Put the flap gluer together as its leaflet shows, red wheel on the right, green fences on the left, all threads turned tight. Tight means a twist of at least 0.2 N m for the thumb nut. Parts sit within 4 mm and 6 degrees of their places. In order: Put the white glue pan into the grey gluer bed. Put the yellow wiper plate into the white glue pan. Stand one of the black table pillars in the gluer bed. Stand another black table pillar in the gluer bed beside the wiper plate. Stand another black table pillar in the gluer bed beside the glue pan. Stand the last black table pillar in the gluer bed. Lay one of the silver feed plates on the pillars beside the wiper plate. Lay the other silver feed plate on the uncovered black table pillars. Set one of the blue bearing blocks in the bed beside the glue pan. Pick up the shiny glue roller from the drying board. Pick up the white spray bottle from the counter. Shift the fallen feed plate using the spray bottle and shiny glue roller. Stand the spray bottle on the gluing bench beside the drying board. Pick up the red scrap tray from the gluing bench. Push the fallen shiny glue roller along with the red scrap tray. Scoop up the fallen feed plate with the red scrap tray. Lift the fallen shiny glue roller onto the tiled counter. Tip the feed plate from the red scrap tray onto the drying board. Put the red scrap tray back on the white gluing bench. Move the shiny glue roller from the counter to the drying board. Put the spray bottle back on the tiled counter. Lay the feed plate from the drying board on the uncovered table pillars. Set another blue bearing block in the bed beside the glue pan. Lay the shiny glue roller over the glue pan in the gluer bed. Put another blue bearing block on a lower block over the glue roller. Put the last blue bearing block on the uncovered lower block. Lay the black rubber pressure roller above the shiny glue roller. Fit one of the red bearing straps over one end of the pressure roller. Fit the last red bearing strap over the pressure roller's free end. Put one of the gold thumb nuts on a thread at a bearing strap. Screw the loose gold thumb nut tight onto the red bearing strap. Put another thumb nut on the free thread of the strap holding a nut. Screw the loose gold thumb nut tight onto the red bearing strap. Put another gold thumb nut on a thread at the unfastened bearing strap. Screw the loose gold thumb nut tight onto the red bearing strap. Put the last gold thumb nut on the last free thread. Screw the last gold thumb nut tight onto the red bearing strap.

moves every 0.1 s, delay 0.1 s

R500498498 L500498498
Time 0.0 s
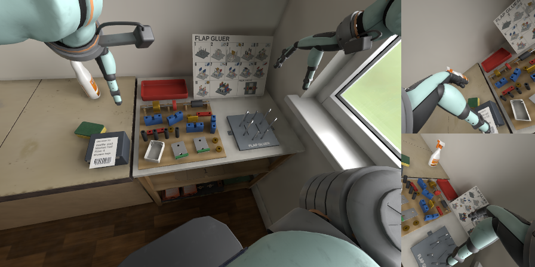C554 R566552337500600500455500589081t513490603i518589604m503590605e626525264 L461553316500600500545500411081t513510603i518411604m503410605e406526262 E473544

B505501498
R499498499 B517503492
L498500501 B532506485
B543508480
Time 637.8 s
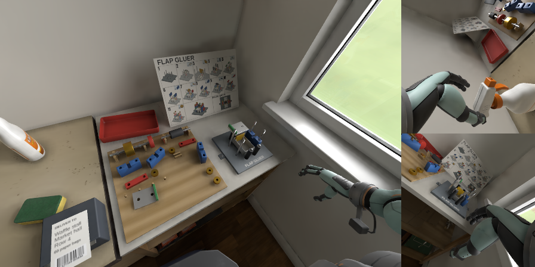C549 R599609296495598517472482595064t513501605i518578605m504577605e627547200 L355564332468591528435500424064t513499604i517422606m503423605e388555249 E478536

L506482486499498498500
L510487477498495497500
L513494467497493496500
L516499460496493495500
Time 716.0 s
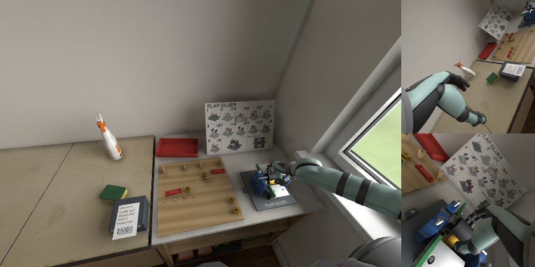C541 R589645346502600501484500599041t512512604i518566605m504566605e629572265 L384569265500600500486500401064t513499604i517422606m503423605e376553175 E478536

R500472499
R497466500t500503500i499497500m500497500
R484474504t500504500i499498500m500498500
R470487508t501512499i499493499m500496499
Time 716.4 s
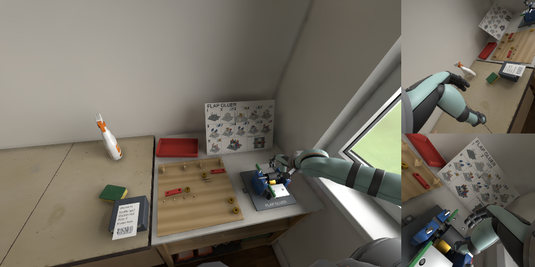C541 R588634346502600501484500599039t513513604i518565605m504565606e630563266 L384569265500600500486500401064t513499604i517422606m503423605e376553175 E478536

R459502512500501501500t500501500i500499500m500499500
R452513514t501509499i500493499m500495499
R450519515t500497500i500501500m500500501
R450522515500500501500m500501500
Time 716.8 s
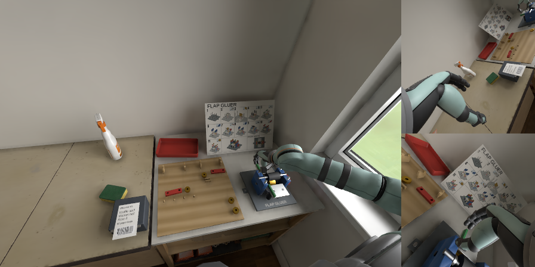C541 R569637352502600501485500599028t513520604i517560605m504561605e625574276 L384569265500600500486500401064t513499604i517422606m503423605e376553175 E478536

R449523514m500502500
R450523513500500501500
R451524513
R453524514
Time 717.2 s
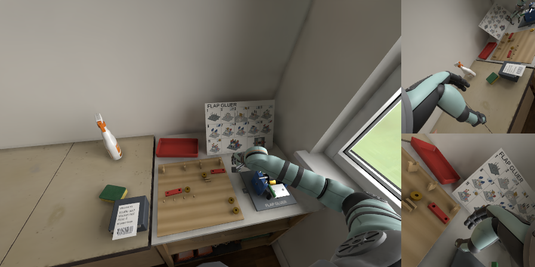C541 R547648358501600500485500599033t513517604i517562605m504563605e609594287 L384569265500600500486500401064t513499604i517422606m503423605e376553175 E478536

R458524512501500501500
R466523509
R478518506
R490513503
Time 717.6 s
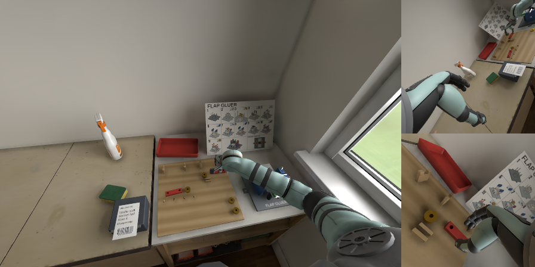C541 R529659364501600500485500599033t513516604i517562605m504563605e592605293 L384569265500600500486500401064t513499604i517422606m503423605e376553175 E478536

R497508500
R500504500
hold
R502500499
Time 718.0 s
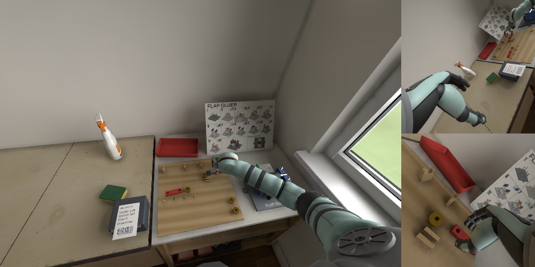C541 R527662364500600500485500599033t513516604i517562605m504563605e587607294 L384569265500600500486500401064t513499604i517422606m503423605e376553175 E478536

hold
R501499500
hold
hold
R501502500
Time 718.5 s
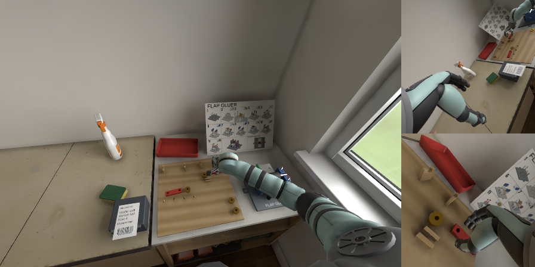C541 R527663364500600500485500599033t513516604i517562605m504563605e588607294 L384569265500600500486500401064t513499604i517422606m503423605e376553175 E478536

R501506500
R500507499500500501500
R500506499t500502500i500499500m500498500
R501503500t500504500i500496500m500495500
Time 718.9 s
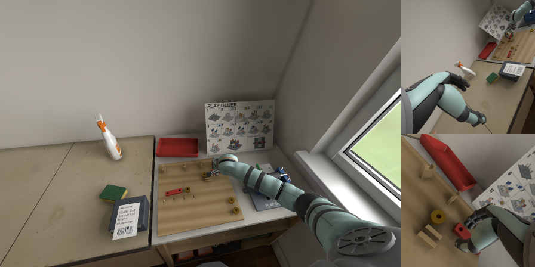C541 R527665364500600500485500599033t513516604i517562605m504563605e587608293 L384569265500600500486500401064t513499604i517422606m503423605e376553175 E478536

hold
R501499499t500504500i500496500m500495500
Ri500496500m500495500
Rt500503500m500495500
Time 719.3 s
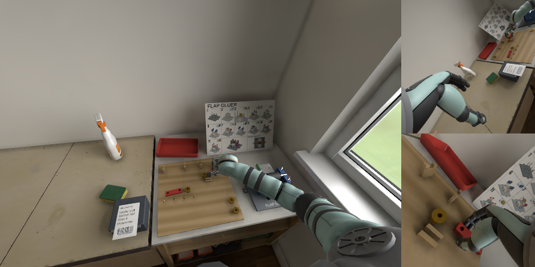C541 R527666365500600500485500599025t513520604i517558605m504557605e587608293 L384569265500600500486500401064t513499604i517422606m503423605e376553175 E478536

Rt500503500i500497500m500495500
Rt500503500i500496500m500495500
Rt500504500m500495500
Rt500499500i500496500m499500500
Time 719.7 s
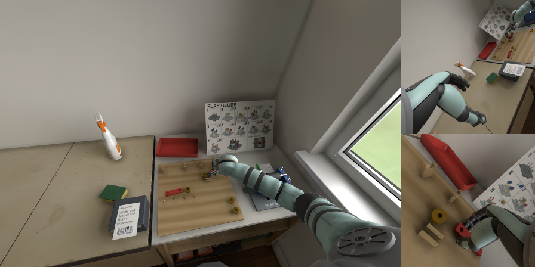C541 R527666365500600500485500599019t513522604i517554605m504552605e587608293 L384569265500600500486500401064t513499604i517422606m503423605e376553175 E478536

Ri500496500m500501500
Rt500501500i500499500m500499500
Rt500508499i500498499m500497499
Rt501514497i500495498m500494498
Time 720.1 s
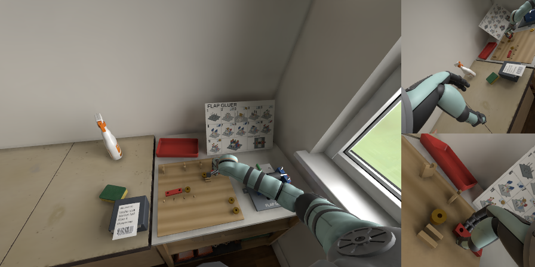C541 R527666365500600500485500599018t513521604i517551605m503552606e587608293 L384569265500600500486500401064t513499604i517422606m503423605e376553175 E478536

R501498500t501518495i500492497m500494498
R501492500i500491497
R501482500m501493497
R505470498500503500500
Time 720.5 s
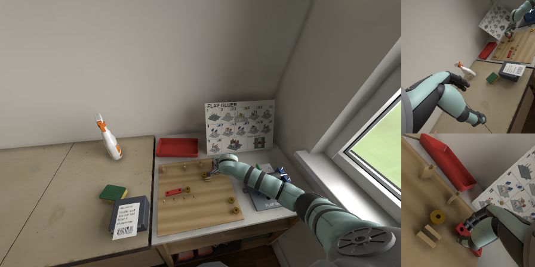C541 R527664365500600500485500599015t513524604i518551605m503551606e587608293 L384569265500600500486500401064t513499604i517422606m503423605e376553175 E478536

R512461497500507500500
R527460495500515500500
R541463493500523500500e519494491
R550468491499529500500e518496487
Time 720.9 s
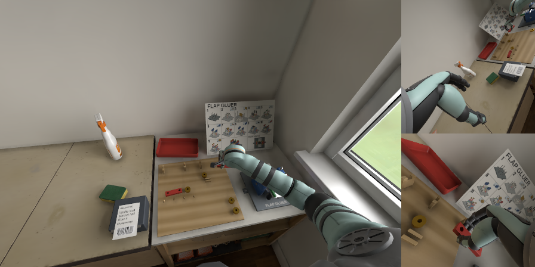C541 R536648363500600500502500600015t513524604i518551605m504551605e592605292 L384569265500600500486500401064t513499604i517422606m503423605e376553175 E478536

R554473491499532500500e514500485
R556476491500533499500
R556478490500533499500
R556479490500533499500
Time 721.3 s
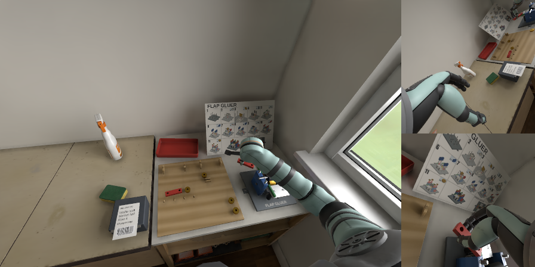C541 R559636359499600500548500588015t513524604i518551605m504551605e599605286 L384569265500600500486500401064t513499604i517422606m503423605e376553175 E478536

R557479490499533499500
R556480490499533499500e494508493
R556483490500533499500
R554489490500532499500
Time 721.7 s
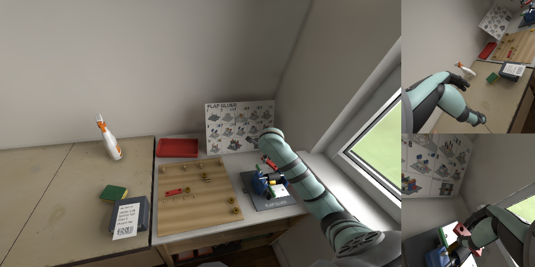C541 R584628355499600500584501555015t513524604i518551605m504551605e599608281 L384569265500600500486500401064t513499604i517422606m503423605e376553175 E478536

R549498491499529499500
R534510493499521499500e499503498
R519520496500512499500e510497495
R510521498500505499500
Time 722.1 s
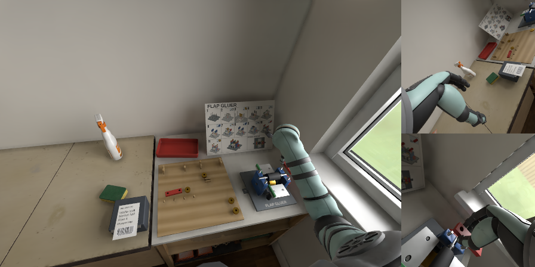C541 R601629352499600500598501521015t513524604i518551605m504551605e596611279 L384569265500600500486500401064t513499604i517422606m503423605e376553175 E478536

R503516499
R501509498
R500502499
hold
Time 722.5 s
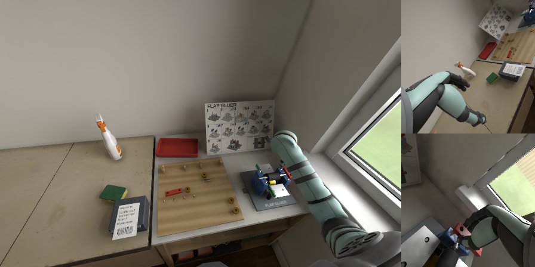C541 R603636352500600500598500519015t513524604i518551605m504551605e599610277 L384569265500600500486500401064t513499604i517422606m503423605e376553175 E478536

hold
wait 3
R501500499499499499500
R501500500499498498500
R501501500499498498500
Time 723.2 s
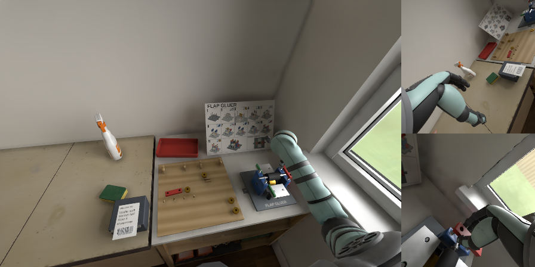C541 R603636352501600499598499519015t513524604i518551605m504551605e599610277 L384569265500600500486500401064t513499604i517422606m503423605e376553175 E478536

R500502500499498499500
R500503500
R501503499
R501503499
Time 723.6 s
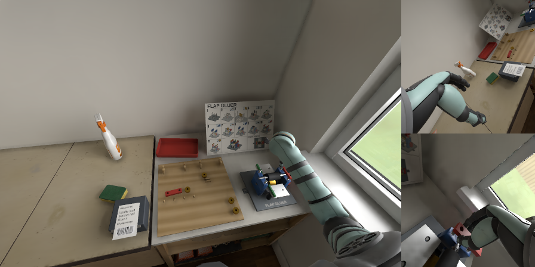C541 R603637352503600498598498522015t513524604i518551605m504551605e600609278 L384569265500600500486500401064t513499604i517422606m503423605e376553175 E478536

R500503499
R500502499
hold
hold
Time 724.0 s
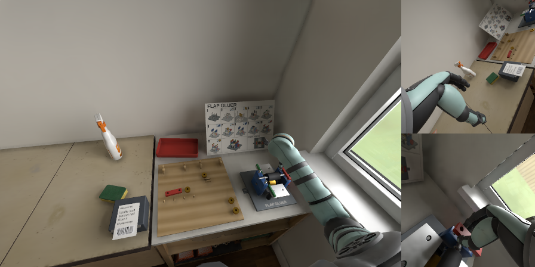C541 R603639352503600498598498522015t513524604i518551605m504551605e600609277 L384569265500600500486500401064t513499604i517422606m503423605e376553175 E478536

hold
R501500499
R501503499
R500504500
R500504500
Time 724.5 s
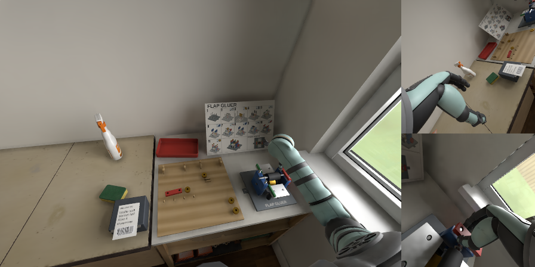C541 R603640352503600498598498522015t513524604i518551605m504551605e601609277 L384569265500600500486500401064t513499604i517422606m503423605e376553175 E478536

R500504499
R501504499t502516495i499491497
R501502499
hold
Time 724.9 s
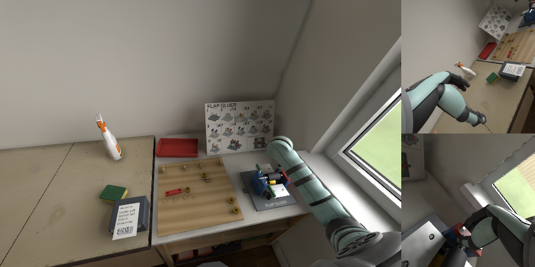C541 R603642352503600498598498522015t514524604i518551605m504551605e601609277 L384569265500600500486500401064t513499604i517422606m503423605e376553175 E478536

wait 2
Rt501508498i500495499m500496499
Rt500501500i501500500m500499500
Rt500499500i500501500m500501500
Rt500498500i500502500m500502500
Rt500498500i499502500m500503500
Rt500498500i500503500m500503500
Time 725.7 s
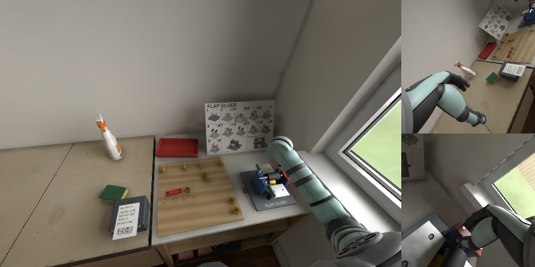C541 R603642352503600498598498522018t514522604i518553605m504552606e601609277 L384569265500600500486500401064t513499604i517422606m503423605e376553175 E478536

Rt500497500i500503500m500503500
Rt500498500i500504500m500505500
Rt499499500i500503500
Rt499500500
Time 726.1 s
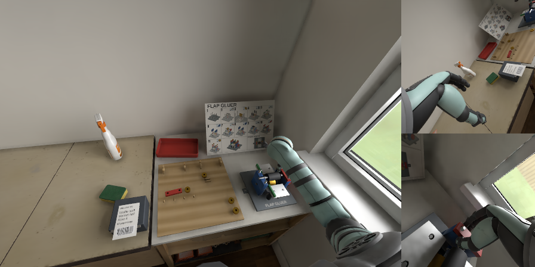C541 R603643352503600498598498522024t514519604i517557605m504556606e601609277 L384569265500600500486500401064t513499604i517422606m503423605e376553175 E478536

R500494499
R500487499
R498478499500499500500i500501500e497500504
R494470499500498500500e492503506
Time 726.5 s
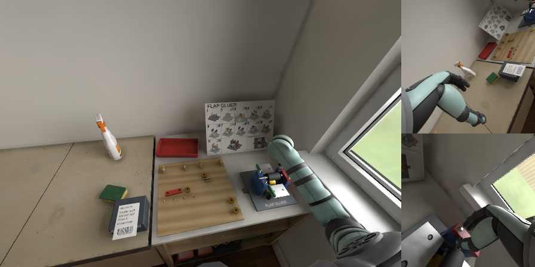C541 R603640352503600498598498522027t513519604i517558605m504559606e600609277 L384569265500600500486500401064t513499604i517422606m503423605e376553175 E478536

R482472497500494500500t500497500i500504500m500504499e486508504
R464483494500487500500e483511500
R451496492500482500500e486510497
R444505491500480500500m500501500e492507496
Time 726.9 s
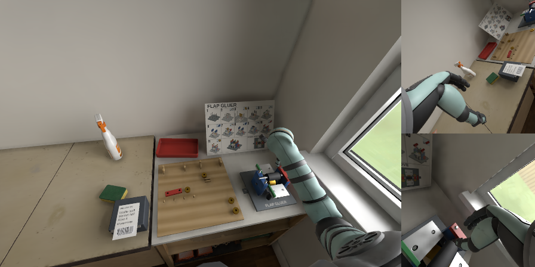C541 R594630351503600499594498533031t513517604i517561605m504562605e595613278 L384569265500600500486500401064t513499604i517422606m503423605e376553175 E478536

R442511491500479501500e495504498
R443514491500479501500e497501501
R443515491500479501500e497500505
R442516491499479502500e495499509
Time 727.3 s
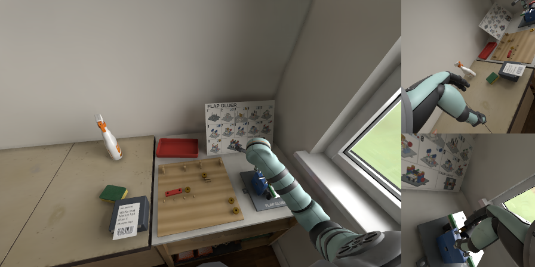C541 R569634348503600500580497560034t513516604i517562605m504563605e592615277 L384569265500600500486500401064t513499604i517422606m503423605e376553175 E478536

R442516491499479502500e492499512
R443515491500479501500e490498514
R443515491500479501500e487498516
R443515491499478502500e484498517
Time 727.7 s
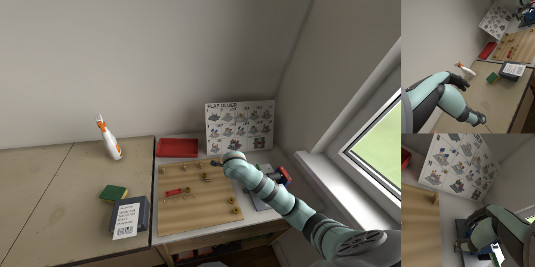C541 R543641344503600501557498582034t513516604i517562605m504563605e588614282 L384569265500600500486500401064t513499604i517422606m503423605e376553175 E478536

R442515491499478502500e481498518
R442515491500479502500e478497519
R443515491500479502500e476496519
R443515491499478501500e473496519
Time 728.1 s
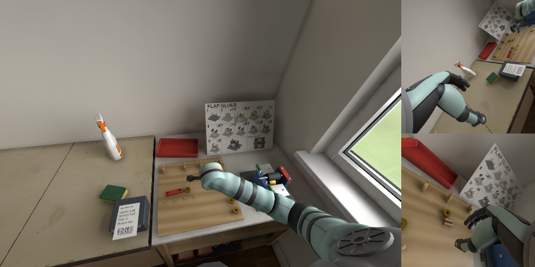C541 R517648340502600501528499596034t513516604i517562605m504563605e579614290 L384569265500600500486500401064t513499604i517422606m503423605e376553175 E478536

R443516491499478501500e470495518
R444516492500479502500e469494517
R447515492500480502500e468493515
R452513493499482501500e469493512
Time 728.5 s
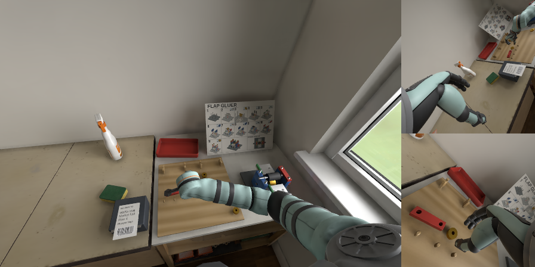C541 R491655336501600501496499600034t513516604i517562605m504563605e566612298 L384569265500600500486500401064t513499604i517422606m503423605e376553175 E478536

R463511495499486501500e475494508
R476509496500490501500e483495505
R488507498500494501500
R497504500
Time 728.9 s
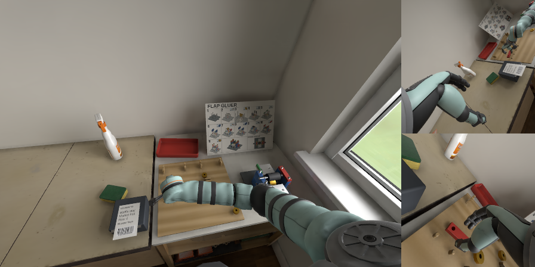C541 R475661334501600500474500597034t513516604i517562605m504563605e555610301 L385569265500600500486500401064t513499604i517422606m503423605e377553175 E478536

R501503500
R501501499
hold
hold
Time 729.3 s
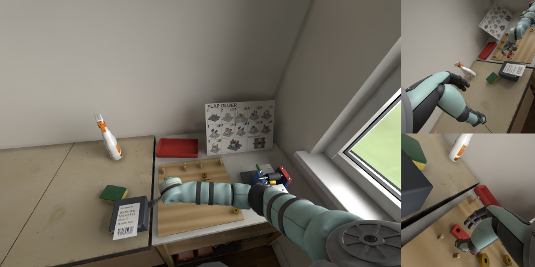C541 R473663334500600500472500596034t513516604i517562605m504563605e554610301 L385569265500600500486500401064t513499604i517422606m503423605e376553175 E478536

hold
hold
hold
R502499500
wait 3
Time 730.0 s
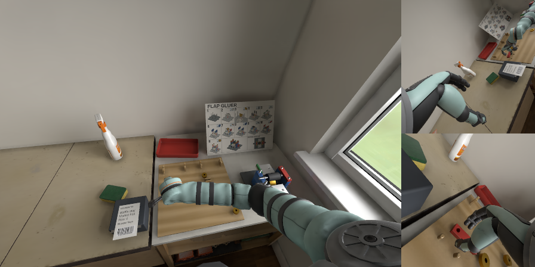C541 R473663334500600500472500596034t513516604i517562605m504563605e554610301 L385569265500600500486500401064t513499604i517422606m503423605e376553175 E478536

R502502500
R503506500
R502507500
R501506500t500503500i500497500m500498500
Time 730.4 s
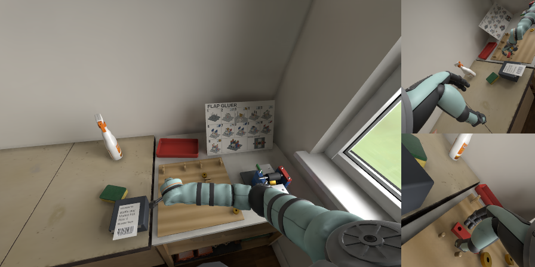C541 R474665334500600500472500596034t513516604i517562605m504563605e554610301 L385569265500600500486500401064t513499604i517422606m503423605e376553175 E478536

Rt500505500i500495500m500495500
Rt500505500
Rt500505500i500495500m500495500
Rt500504500i500495500m500495500
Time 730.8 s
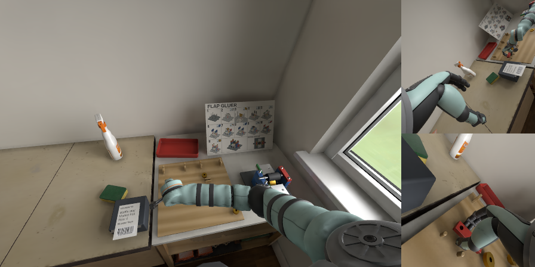C541 R474666334500600500472500596026t513520605i517558605m504558605e554610301 L385569265500600500486500401064t513499604i517422606m503423605e376553175 E478536

Rt500504500i500495500
Rt500505500i500495500m500495500
Ri500495500m500495500
Rt500500499i500498500m500495500
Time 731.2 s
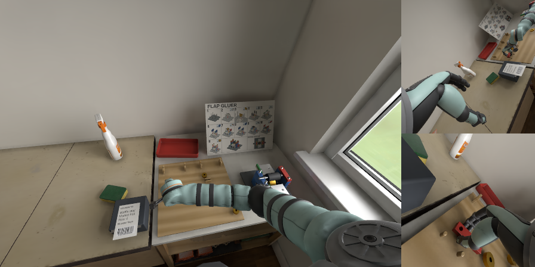C541 R474666334500600500472500596018t513523605i517553606m504554605e554610301 L385569265500600500486500401064t513499604i517422606m503423605e376553175 E478536

Rt500505499i500497499m500500499
Rt501512497i500494498m500499499
Rt501519495i500491497m500497498
R501498500i500490496
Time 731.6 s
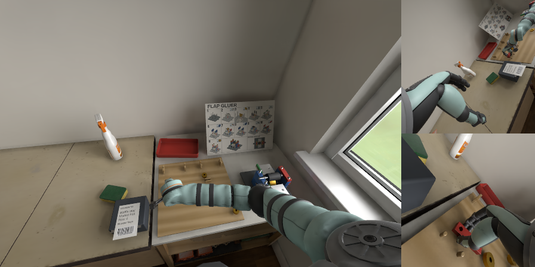C541 R474666334500600500472500596016t513524605i517552605m504553605e554610301 L385569265500600500486500401064t513499604i517422606m503423605e376553175 E478536

R501491500i500489496m500494498
R504481500500498500500
R517473500500493500500
R532468501500488500500t502517494e542484515
